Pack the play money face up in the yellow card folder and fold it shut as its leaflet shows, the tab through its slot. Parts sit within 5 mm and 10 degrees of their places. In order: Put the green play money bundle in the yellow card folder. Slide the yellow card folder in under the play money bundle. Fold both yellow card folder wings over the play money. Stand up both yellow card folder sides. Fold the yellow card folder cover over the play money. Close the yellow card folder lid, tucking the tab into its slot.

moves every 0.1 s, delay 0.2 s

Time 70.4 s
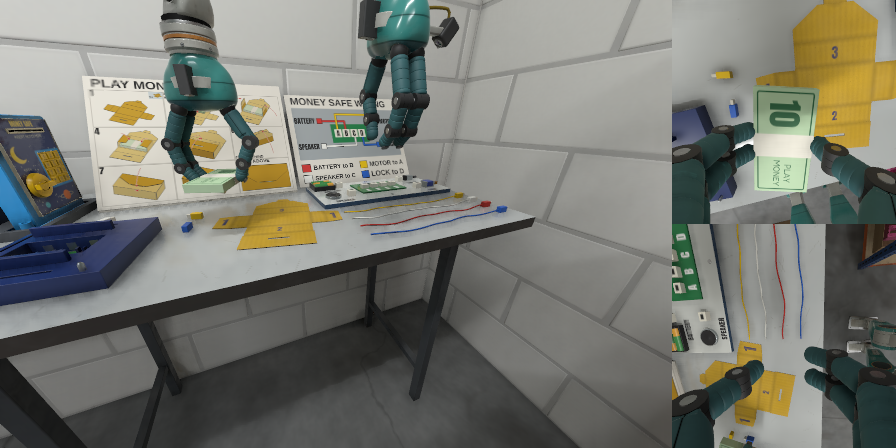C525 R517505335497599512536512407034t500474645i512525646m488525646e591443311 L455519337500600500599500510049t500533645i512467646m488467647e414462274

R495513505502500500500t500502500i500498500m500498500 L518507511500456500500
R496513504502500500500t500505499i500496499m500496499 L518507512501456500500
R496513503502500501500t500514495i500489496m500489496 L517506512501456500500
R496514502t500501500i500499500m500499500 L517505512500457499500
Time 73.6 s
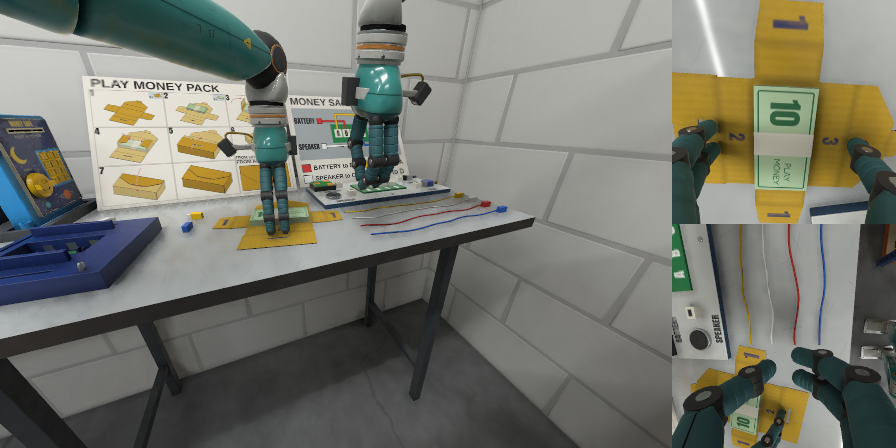C525 R512521339497598517536517408014t500484645i512515646m488515646e587451315 L473539349500600500483500598124t500572646i512430647m488431647e444473281

hold
hold
hold
hold
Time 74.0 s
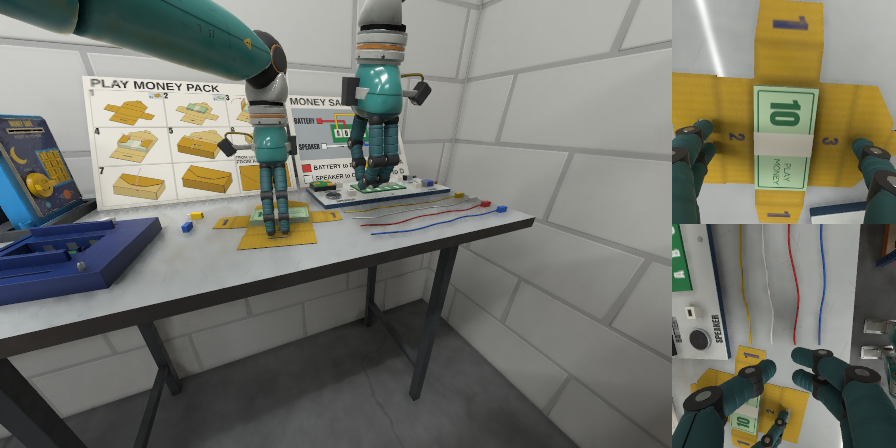C525 R512521339497598517537517408014t500484646i512515646m488515646e587451315 L473539349500600500483500598126t500574645i512427647m488427647e444473281

hold
Le502508499
Le503513499
Le503513499
Le503512499
Le504511499
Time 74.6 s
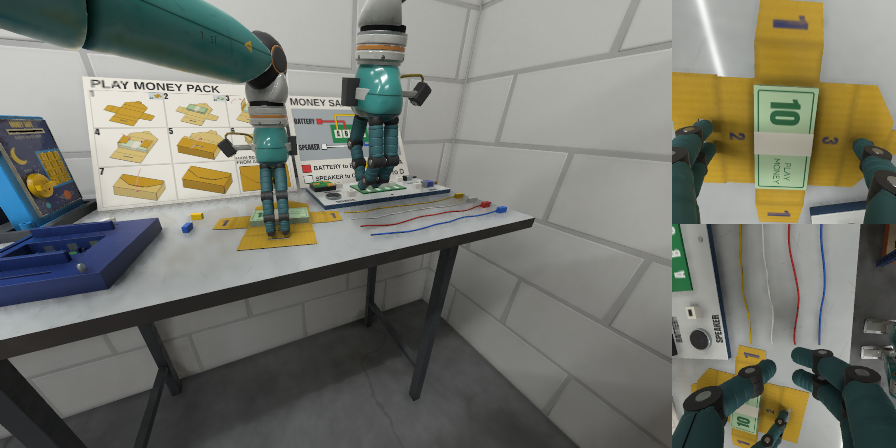C525 R512521339497598517536517408014t500484646i512515646m488515646e587451315 L473539349500600500483500598126t500574645i512427647m488427647e444476280

Le505511498
Le506510498
Le507510498
Le507510498
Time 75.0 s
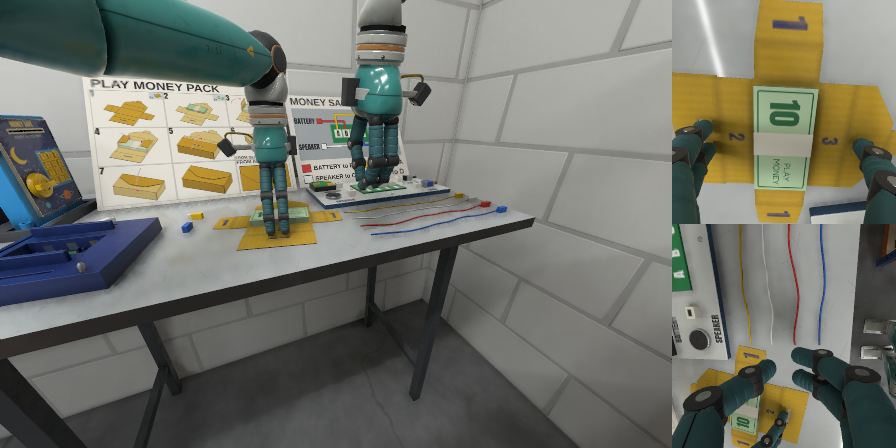C525 R512521339497598517537517408014t500484645i512515646m488515646e587451315 L472539349500600500482500598126t500574645i512427647m488427647e446481280

Le508509498
Le509507498
Le509507498
Le509506498
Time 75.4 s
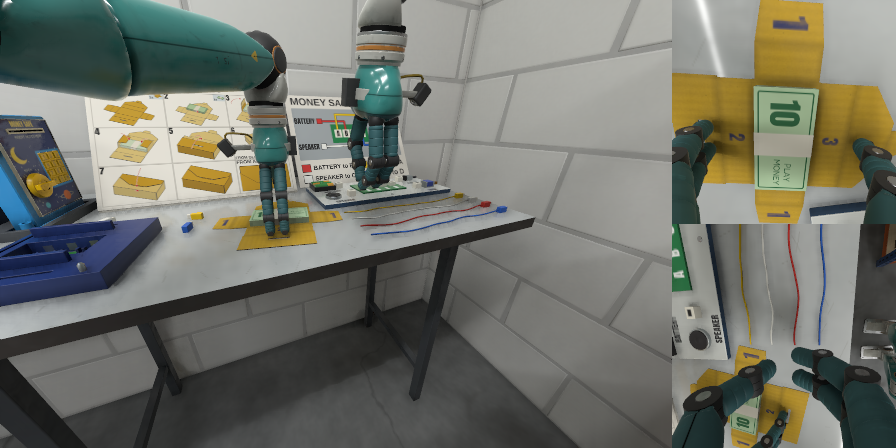C525 R512521339497598517537517408014t500484646i512515646m488515646e587451315 L472539349501600500482500598126t500574645i512427647m488427647e449485279

Le510506498
R500500500 L501500505500501500500
L501501510499501500500
L500500509499500501500
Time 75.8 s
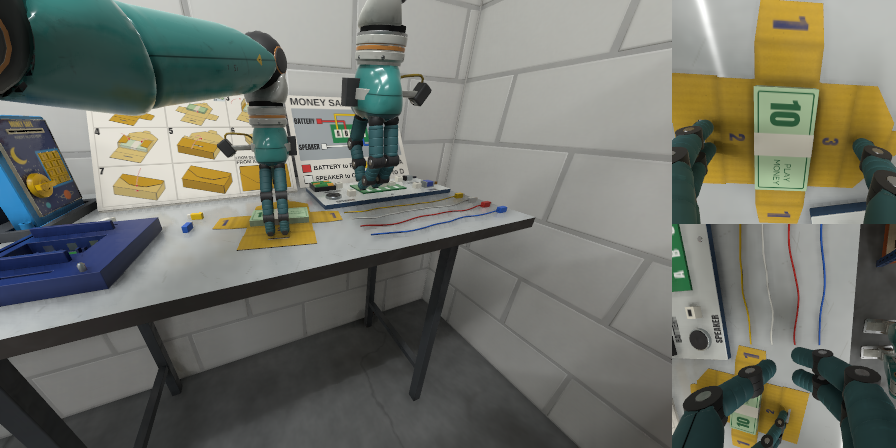C525 R512521339497598517537517408014t500484646i512515646m488515646e587451315 L473539349501600500482500598126t500574645i512427647m488427647e453487278

L499502503
L499504500500499500500e497508499
L500502496500498500500e483533497
L502501490500497500500e478541495
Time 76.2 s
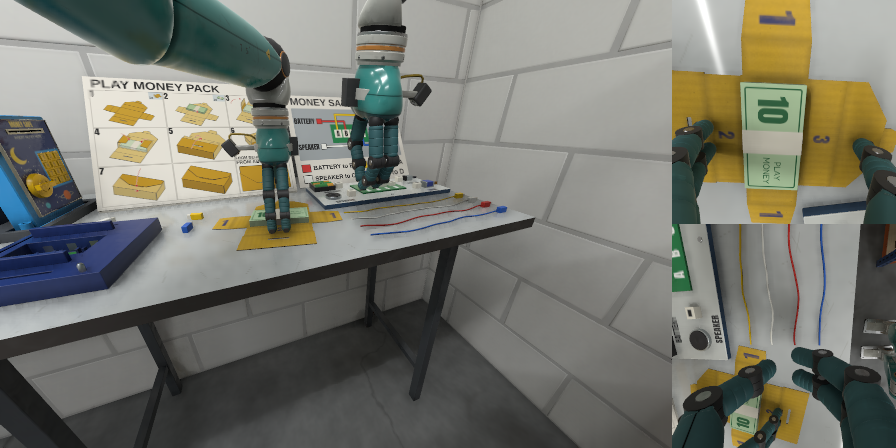C525 R513521339497598517536517408014t500484646i512515646m488515646e587451315 L473540352500600499483501599126t500574645i512427647m488427647e460473279

L504501482500496500500e475542491
L505502475500495500500e474540489
L505502470499494500500e474536488
L506502467499494500500e475529488
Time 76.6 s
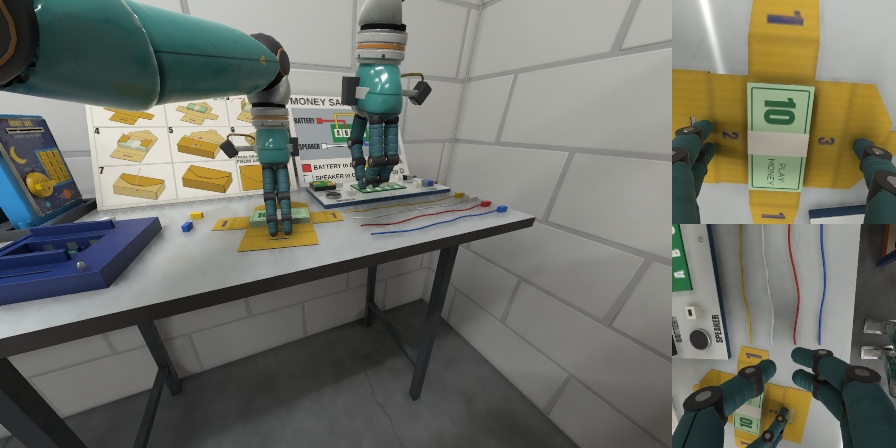C525 R512520339497598517537517408014t500484646i512515646m488515646e587451315 L473540348500600500479500598126t500574645i512427647m488427647e452488278

L506502467499494500500e475523489
L506501467499493499500e476517489
L505502471499494499500e480512491
L505502477499496500500e484507494
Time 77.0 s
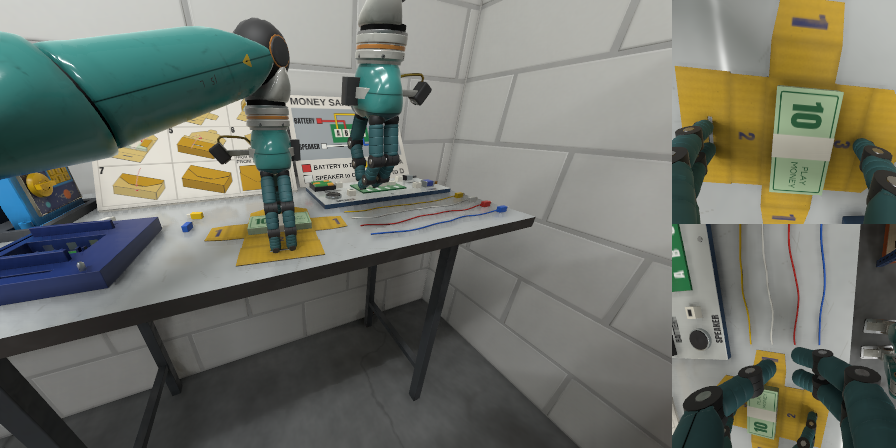C525 R512520339497598517536517408014t500484646i512515646m488515646e587451315 L476540336500600500471500596126t500574645i512427647m488427647e441501273

L503502485499497500500e489503497
R500500500 L501502493
Lm500499500
hold
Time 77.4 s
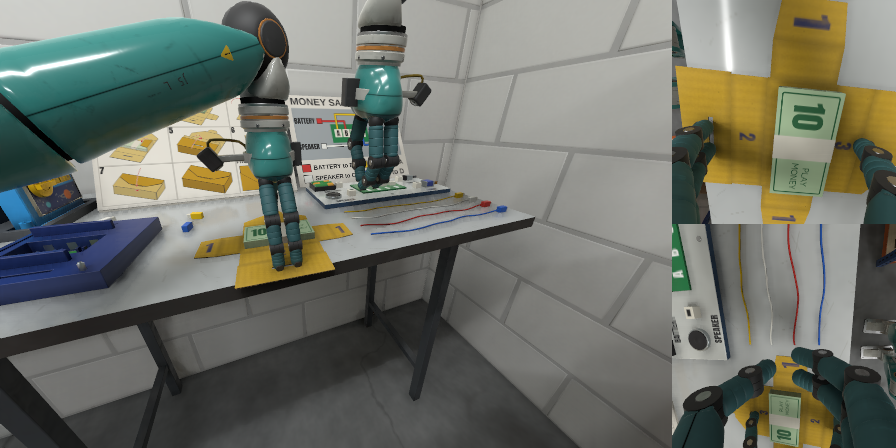C524 R513521339497598517537517408014t500484646i512515646m488515646e587451316 L478540326500600499464501593126t500575645i512427647m488427647e434504270

Lt500499501i500501500
hold
Lt500498501
L500499500t500490500i500509500m500508499
L500497500t500488500i500513500m500511500e497495502
L499496504500502500500t500488500i500512500m500511500e495490504
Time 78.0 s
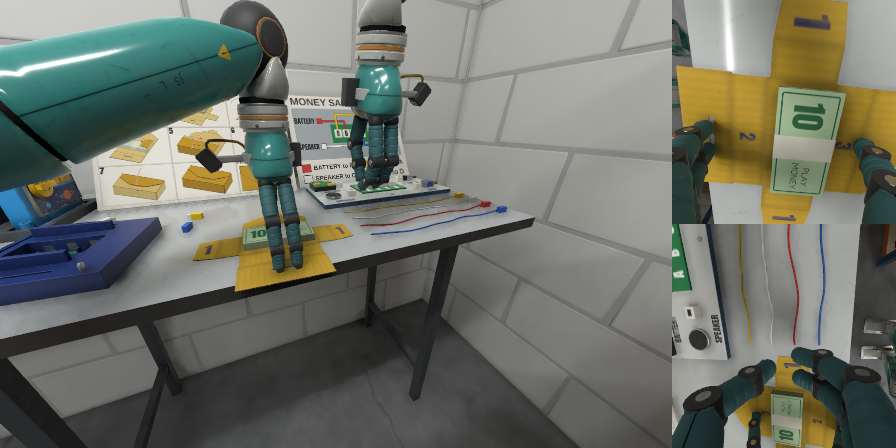C525 R512521339497598517537517408014t500484646i512515646m488515646e587451316 L478540325501600499464501593126t500575646i512427646m488427647e434504270

L497497510501504501500t500491500i500511500m500511500e495484507
L497499512501504500500t500494500i500512500m500511500e496484507
L498500508t500494500i500512500m500511500e497489504
L499501504500501500500t500494500i500512500m500511500e498494502
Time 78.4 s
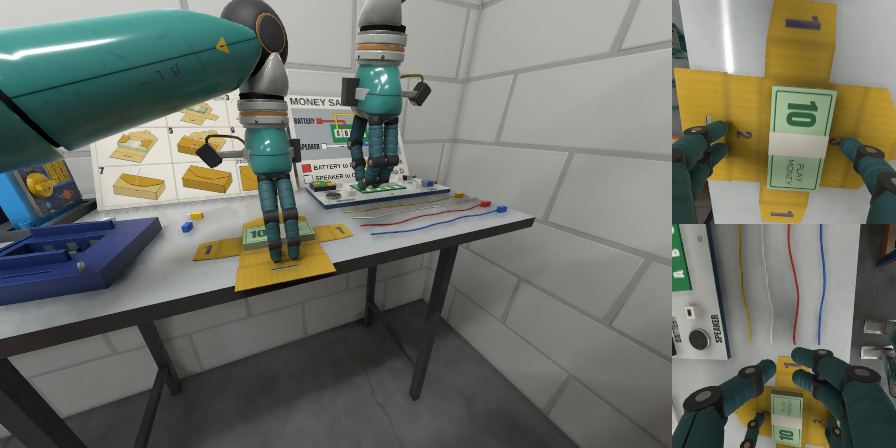C525 R512521339497598517537517408014t500484646i512515646m488515646e587451315 L477539327500600500466500594104t500561646i512441647m488440647e432500272

Lt500493500i500510500m500511500
Lt500493500i500505500m500509500
Lt500492500i500505500m500505500
Lt500491500i500511500m500510500
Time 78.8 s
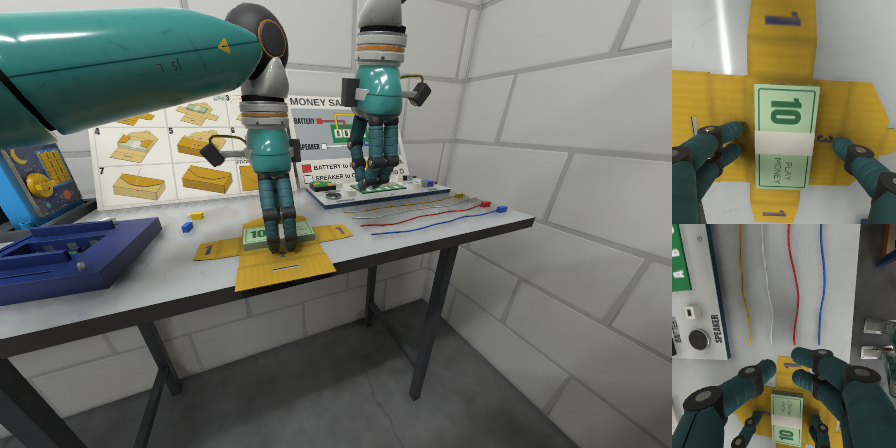C525 R512521339497598517537517408014t500484646i512515646m488515646e587451315 L477539330500600500468500595083t500554646i512455647m488453647e431497273

Lt500491500i500512500m500512500
Lt500491500i500505500
Lt500490500i500505500m500505500
Lt500499500i500502500
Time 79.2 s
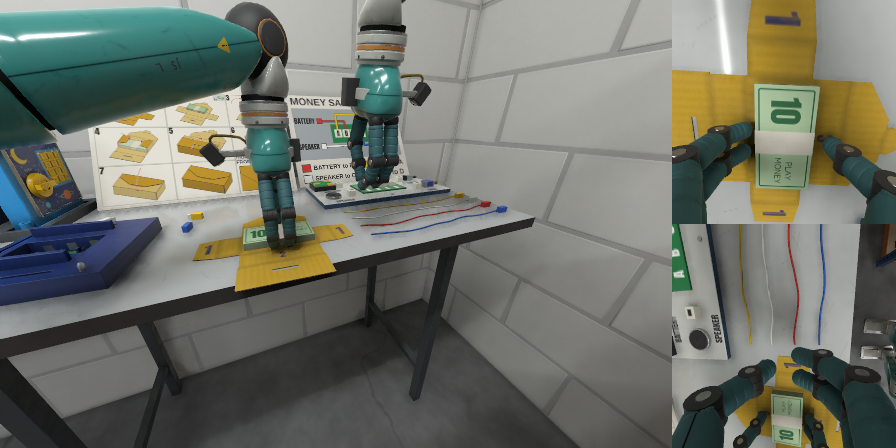C525 R512521339497598517537517408014t500484646i512515646m488515646e587451315 L477539330500600500468500595063t500544646i512465647m488463647e431497273

Lt500497499i500507499m500505499
Lt500493498i500509498m500509498
Lt500489498i500510498m500510498
L500499499
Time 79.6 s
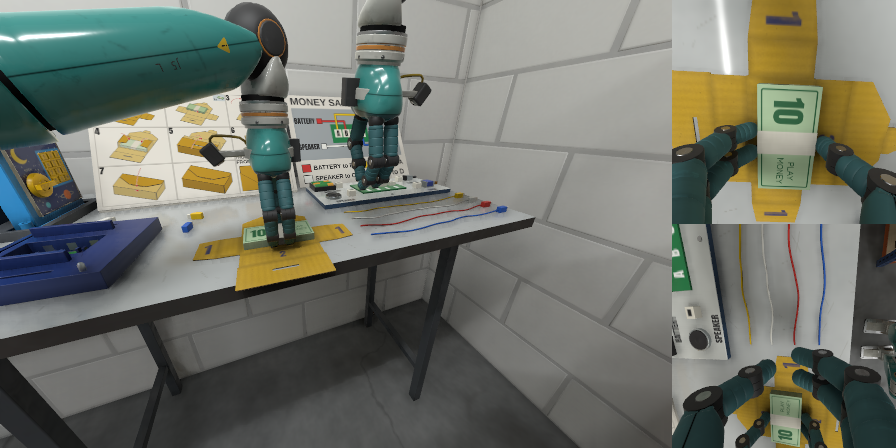C525 R512521339497598517537517408014t500484646i512515646m488515646e587451315 L477539330500600500468500595053t500538646i512469647m488468647e431497273

L500497499t500488498i500509498m500509498e497496501
L501497498e495494501
L501498496e495495501
L501501496e495497500
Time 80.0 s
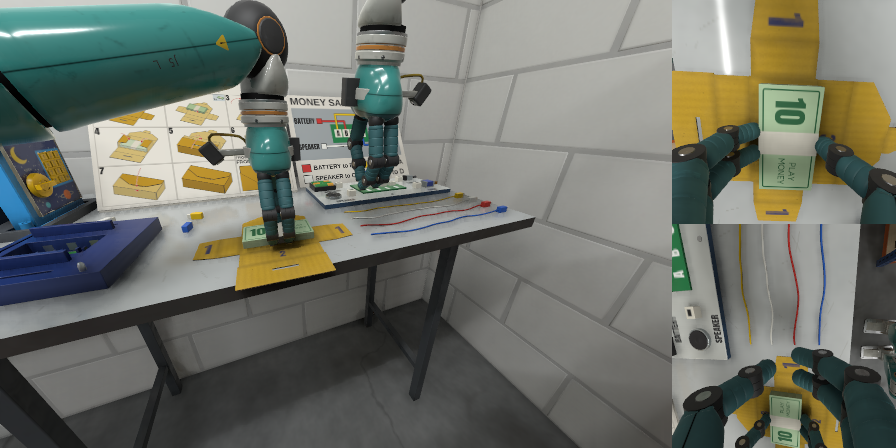C525 R512521339497598517537517408014t500484646i512515646m488515646e587451315 L477538329500600500468500595049t500537645i512471646m488471646e431497273

L501502498t500489499i500509499e496497500
L501502499t500495499i500504499m500504499e497498501
L500501500t500501500i500499500m500499500e498499500
Lt500502500i500498500m500498500
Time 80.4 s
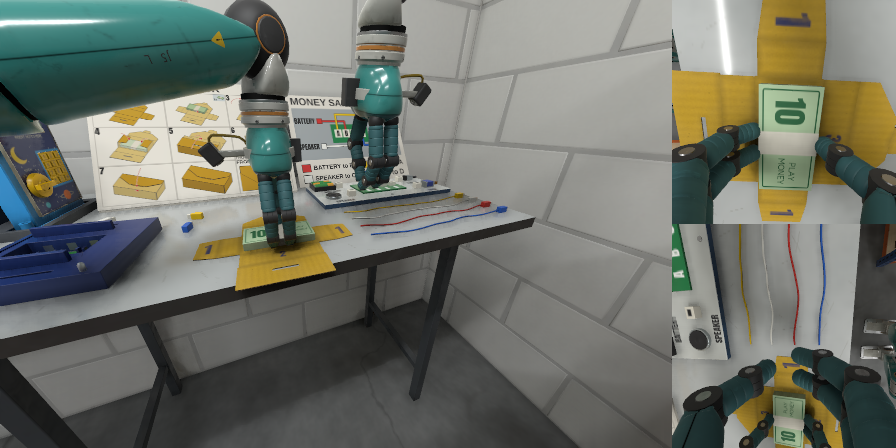C525 R512521339497598517536517408014t500484646i512515646m488515646e587451315 L477539328500600500468500595049t500537645i512471646m488471646e429495274

Lt500503500i500497500m500497500
Lt500503500i500496500m500496500
Lt500505500i500492500m500491500
Lt500502500i500492500
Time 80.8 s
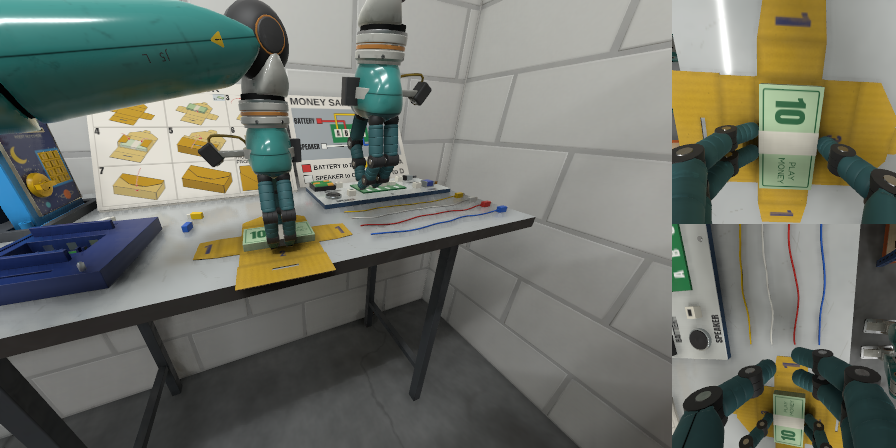C525 R512521339497598517536517408014t500484646i512515646m488515646e587451315 L477539328500600500468500595054t500540645i512469646m488469646e428494274

Lt500499500
Lt500498500
hold
hold
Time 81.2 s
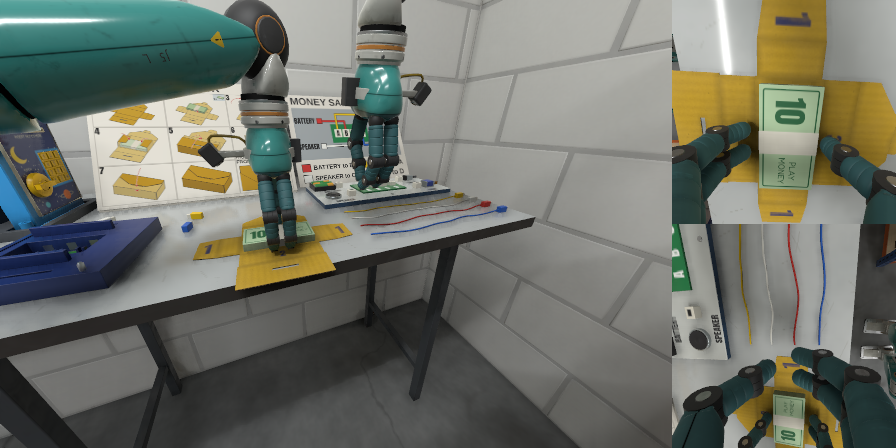C525 R512521339497598517536517408014t500484646i512515646m488515646e587451315 L477539328500600500468500595064t500542645i512461646m488461646e428494274

R500502501 L501500497
R500505502 L501498495e495496500
R499508502500501500500 L501491496e493487503
R499509503 L498483499t500496500i500504500m500504500e491480505
R499510503500501500500e497502501 L488481498501500501500t500488500i500512500m500512500e482478502
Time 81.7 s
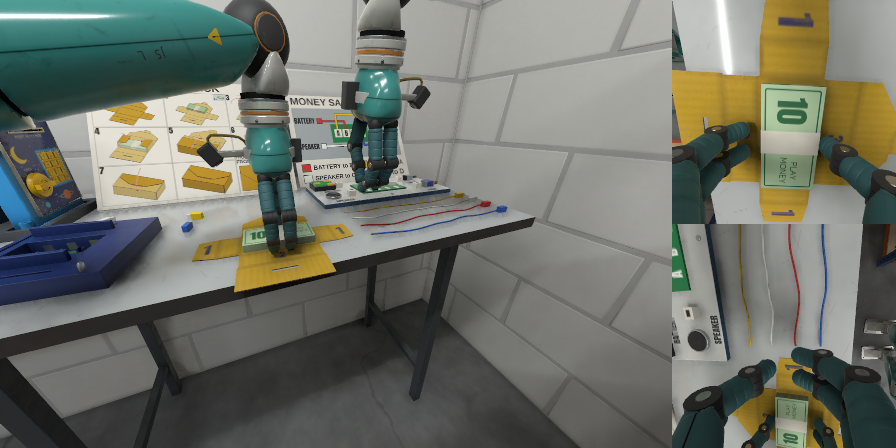C525 R512522340497598517536517408014t500484646i512515646m488515646e586451316 L477538327500600500468500595064t500541645i512460646m488460646e427494274

R499510504 L476483495503500502500t500488500e470476497
R498510504501501500500 L467490493504500502500t500488500i500512500m500512500e463480491
R499511503 L462497492504500502500t500488500i500512500m500512500
R499510503500501500500 L461501492504500502500t500488500i500512500m500512500
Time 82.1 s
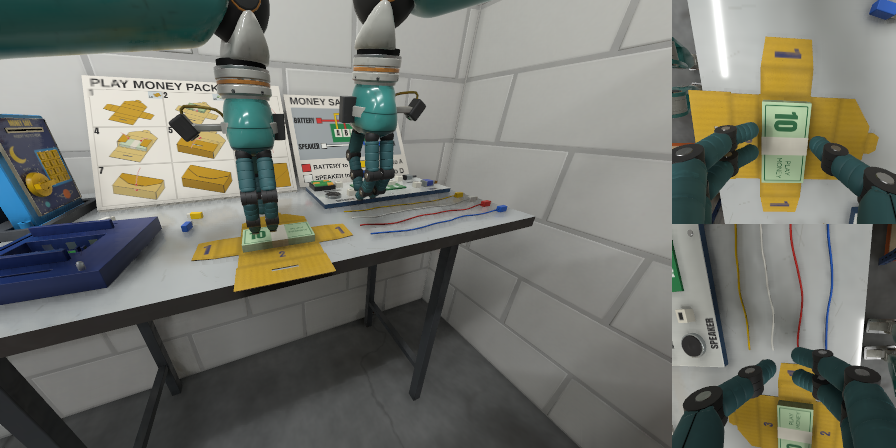C525 R512526341497598517535517408014t500484646i512515646m488515646e585452316 L471531325498600504469496595044t500531646i512470646m488470646e419485274

R499510504 L461502492504500503500t500495500i500504500m500504500
R499510504500501500500 L462503492504500503500t500492497i500506498m500506498
R500510503500502500500 L463506493504500503500t500497500i500503500m500503500
R500509503 L469506494504500502500t500493498i500505499m500505499
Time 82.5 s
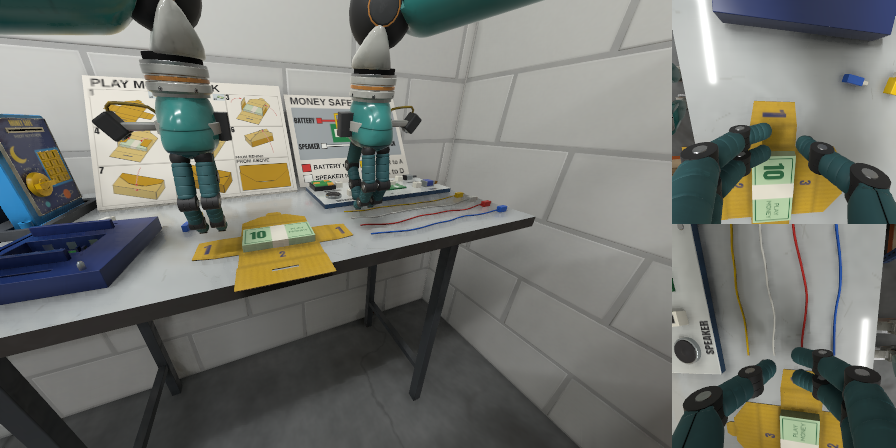C525 R511531343498598517534517408014t500484646i512515646m488515646e584454317 L454531322494599510469489594023t500520646i512480646m488480647e404482268

R499507502 L477505495503500502500t500486494i500511496m500511496
L488503498t500500501i500501501m500501501
Lt500498500i500502500m500502500
L500500500t500493498i500506499m500506499
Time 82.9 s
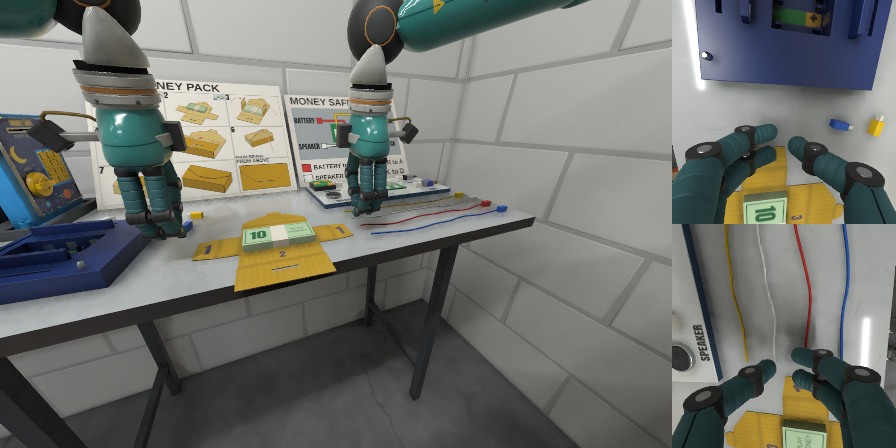C525 R511534344498598517532517407014t500484646i512515646m488515646e583456318 L442533320491598515469483594004t500509642i512488644m488488644e394483260

Lt500504502i500498501m500498501
R500501499 L500501499
R501506495 L502506496
R502512490 L504512492
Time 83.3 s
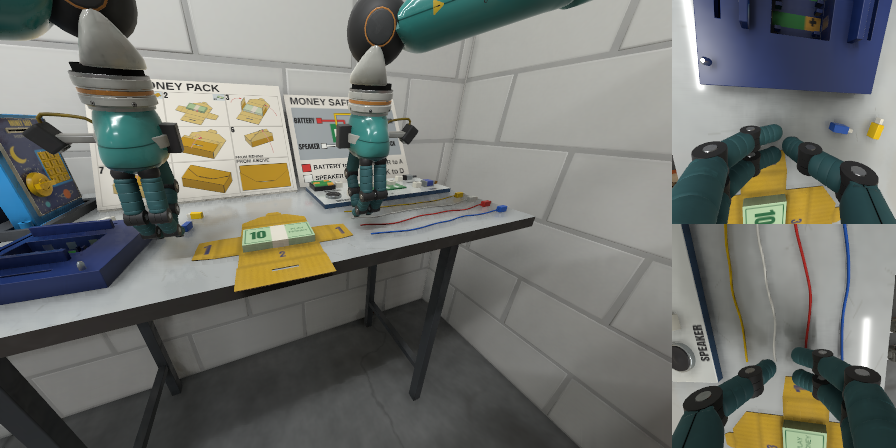C525 R511534344498598518532517407014t500484646i512515646m488515646e583457318 L441533320491598515469483594003t500509643i512489645m488489645e394483259

R501513492 L504513494
R499510496 L502511498t500501500
R498506499 L502506501
R497503499 L503503501
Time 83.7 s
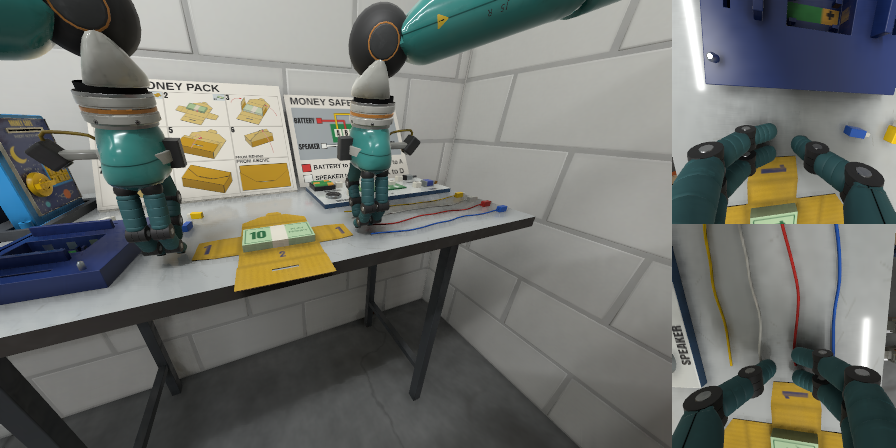C525 R512538341498598518532517407014t500484646i512515646m488515646e583458318 L443538318491598515469483594013t500515645i512485646m488485646e393486259

R496501499 L504501501
R496501499m500501501 L505500502
R495501499 L505500502
R495501498 L504500502
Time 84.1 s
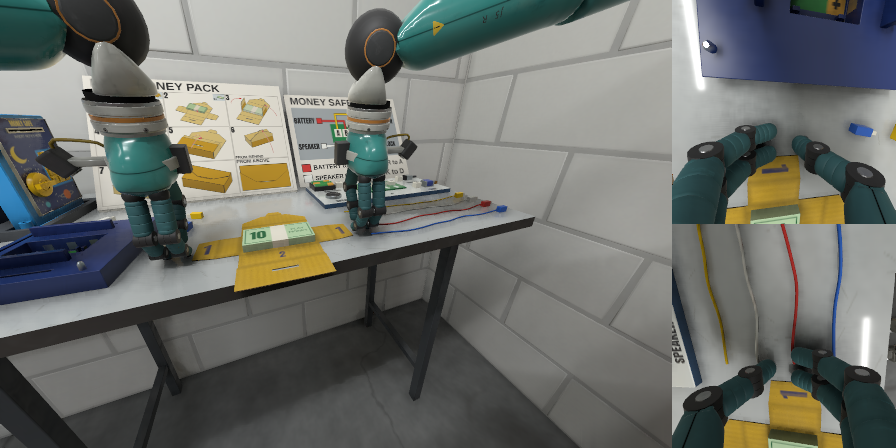C524 R510539340498598518532517407013t500484646i512515646m488514646e582459319 L444539318491598515469483594013t500516645i512485646m488486646e394487259

Ri500501501m500503502
hold
Rm500504502 Lm500499501
hold
Rm500505502
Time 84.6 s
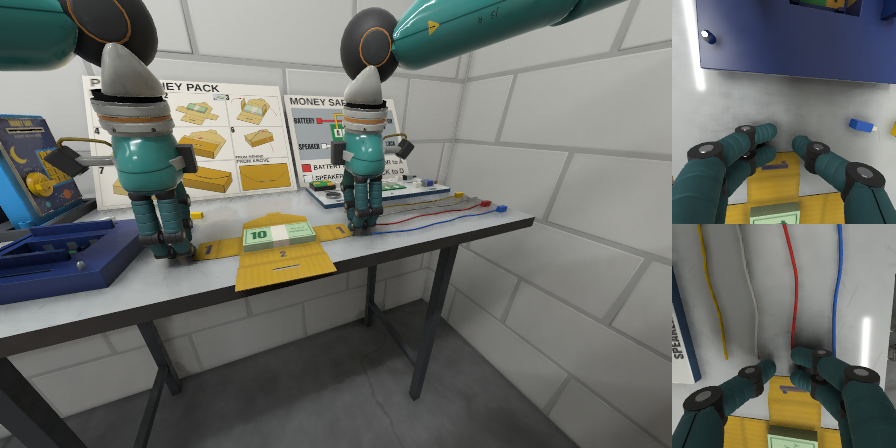C524 R509539340498598518532517407013t500484646i512514647m488513646e581460319 L445539319491598515469483594014t500516645i512485646m488485646e395487260

R498499499 L502499501
R497497499m500506502 L503497501
R497495499 L503495501
R497494499 L504494501
R496493499 L505493501
R494492498 L506493501
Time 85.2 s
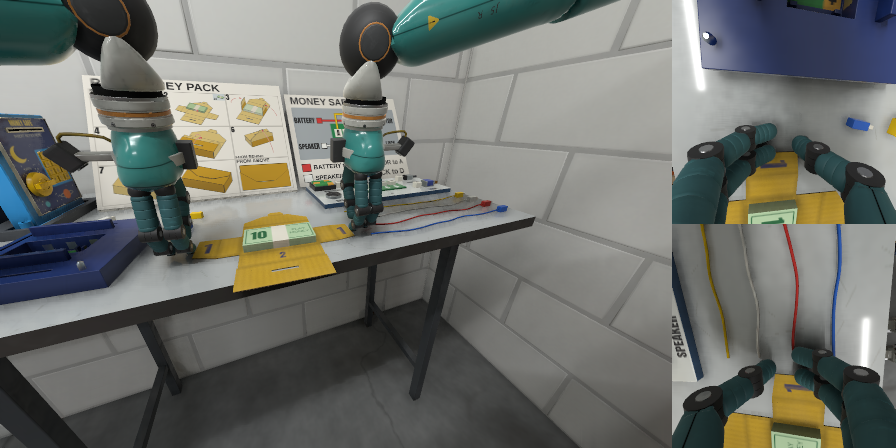C525 R509538340499598518533517407015t500484646i512515647m488518648e581459319 L445537319490598515469483594014t500516645i512485646m488485647e396486260

R492492497m500499499 L508492502
R490492496 L510493502m500499500
R489493496m500498499 L511494503
R489495497500501501500e491495502 L511496504
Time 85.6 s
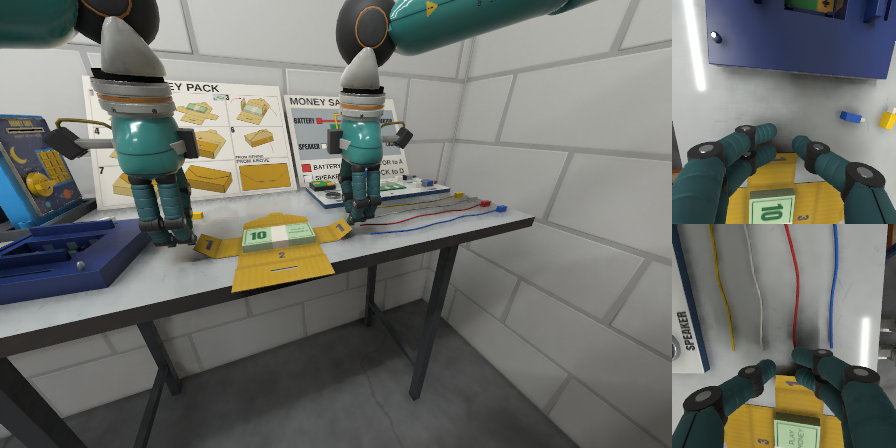C524 R508535339499598518533517407015t500484646i512515647m488517647e580458319 L447534319490598515469483594013t500516645i512485646m488486646e396484261

R488497497m500499500 L511497504m500497501
R487499496 L512499504
R487502496 L512502504m500497501
R488504497m500500501 L511504504
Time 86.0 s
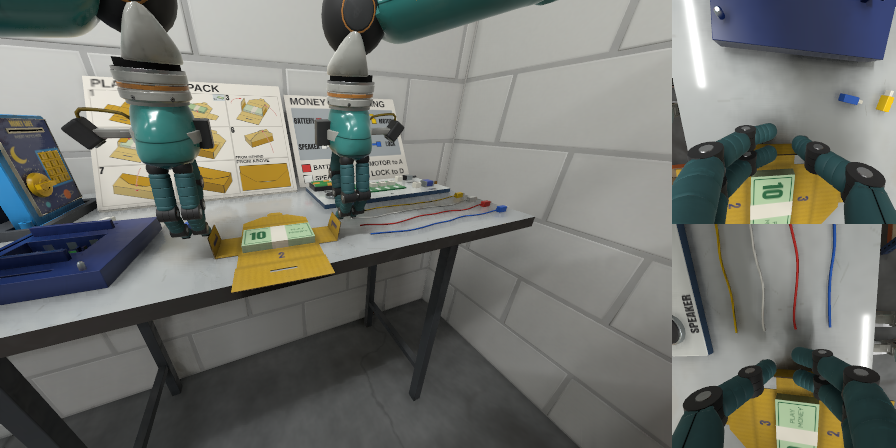C524 R503532338498598518532517407014t500484646i512515647m488515646e577456320 L451532321491598515469483594013t500516645i512485646m488486646e399484264

R490506497 L510506504
R491507497 L509507503
R493508497 L508508502
R496508499 L504508501
